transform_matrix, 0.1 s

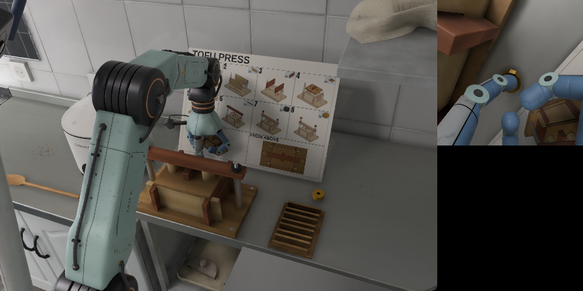R 428 160 30, -21 -7 -97, 93 28 -22, 10, tips 0 1 146, 17 10 108, -16 10 109. Base. Camera -167 -479 774, 56 54 -63, 64 -76 -9
matrix: -0.293 0.932 -0.211 0.428 0.956 0.284 -0.075 0.160 -0.010 -0.224 -0.975 0.030; gripper: 0.010; thumb: 0.000 0.001 0.146; index: 0.017 0.010 0.108; middle: -0.016 0.010 0.109
base: 0.000 0.000 0.000

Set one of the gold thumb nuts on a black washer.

matrix: -0.295 0.932 -0.210 0.434 0.955 0.284 -0.078 0.141 -0.013 -0.224 -0.974 0.029; thumb: 0.000 0.000 0.147; middle: -0.016 0.010 0.108
